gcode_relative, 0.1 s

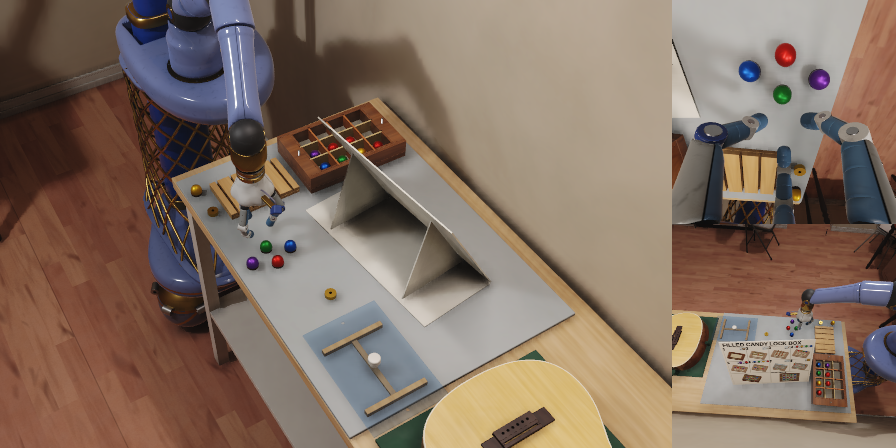R 591 -124 76, -1 0 -100, -42 -91 0, 44, tips 0 -30 147, 26 15 146, -26 15 147. Base. Camera 1757 -648 1441, -57 36 -73, 53 85 0

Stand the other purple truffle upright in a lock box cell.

G91 G1 X13.9 Y-11.7 Z-2.6 A0.0 B0.0 C0.0 S44.0
